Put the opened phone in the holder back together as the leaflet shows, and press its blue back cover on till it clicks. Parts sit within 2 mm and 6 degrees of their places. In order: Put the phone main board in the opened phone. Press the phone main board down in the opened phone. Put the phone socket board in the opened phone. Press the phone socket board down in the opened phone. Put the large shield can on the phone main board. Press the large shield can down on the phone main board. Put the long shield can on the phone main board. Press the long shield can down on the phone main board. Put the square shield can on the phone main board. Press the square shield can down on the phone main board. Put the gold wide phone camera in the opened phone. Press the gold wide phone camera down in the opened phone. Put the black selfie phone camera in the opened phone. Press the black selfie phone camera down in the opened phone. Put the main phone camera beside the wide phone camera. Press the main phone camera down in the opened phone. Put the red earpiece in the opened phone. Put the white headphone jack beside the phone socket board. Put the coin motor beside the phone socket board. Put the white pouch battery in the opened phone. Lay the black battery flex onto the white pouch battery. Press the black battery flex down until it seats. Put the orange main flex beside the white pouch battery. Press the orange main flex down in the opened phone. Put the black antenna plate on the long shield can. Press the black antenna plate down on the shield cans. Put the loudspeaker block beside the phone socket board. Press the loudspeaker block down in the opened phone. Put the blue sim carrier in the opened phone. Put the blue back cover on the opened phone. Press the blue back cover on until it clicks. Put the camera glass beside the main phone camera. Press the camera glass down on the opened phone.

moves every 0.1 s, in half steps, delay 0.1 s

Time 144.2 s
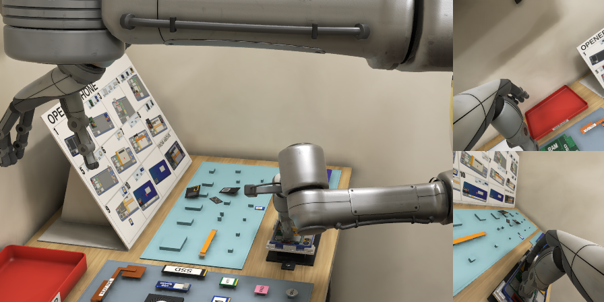C524 R528676561500598518498482598010t517532622i518569624m507547580r489544571e616639526 L440611495500600500597500477104t509510633i525388635m506387635r489387631e471537404

R503468499e495498509
R503478499
Rt500500499
hold
R501498498
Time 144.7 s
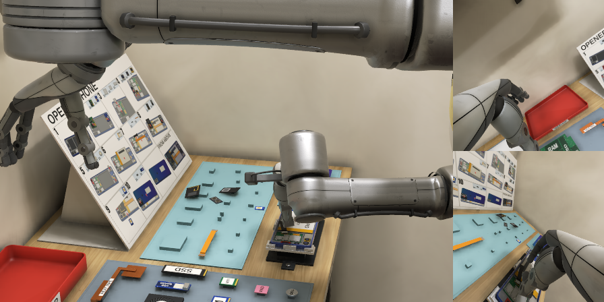C524 R528672561500598519498482598010t517532622i518569624m507547580r489544571e616639527 L440611495500600500597500477104t509510633i525388635m506387635r489387631e471536404

R501496498497496501500
R503494504480482499500
R504492509463466497500
R503492511452444493500e535476572
R502492510450426488500e534464601
R499494506460416486500e526454612
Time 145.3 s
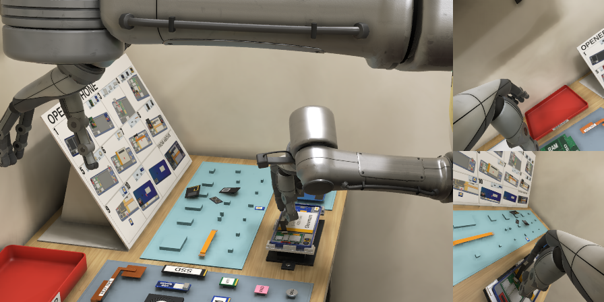C524 R529671562505599487461514591010t517532622i518569624m507547580r489544571e623634541 L440611495500600500597500477104t509510633i525388635m506387635r489387631e471536404

R500496504471414490500
R501502503486416497500
R503506499497418505500
R506512496504420518500
R508514497505422530500
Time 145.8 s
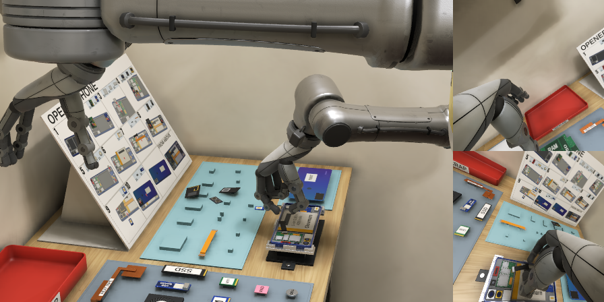C524 R529672563519597485413524543010t517532622i518569624m507547580r489544571e631619564 L440611495500600500597500477104t509510633i525388635m506387635r489387631e471536404

R512516499504436536500
R512516499501454537500
R507516499501476525500
R503516499
R501512498
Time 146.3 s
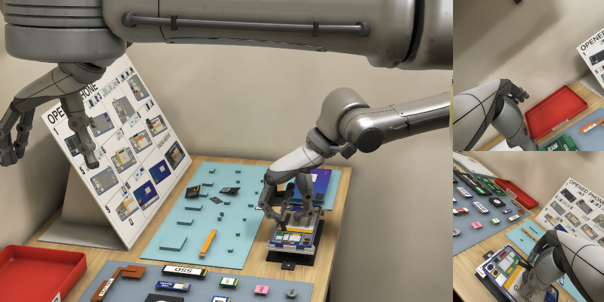C524 R530676563499600493400499502010t517532622i518569624m507547580r489544571e642611569 L440611495500600500597500477104t509510633i525388635m506387635r489387631e471536404

R501508498
R504502497500502500500
R505498498500504500500
R505498498500510500500
R506498496500514500500
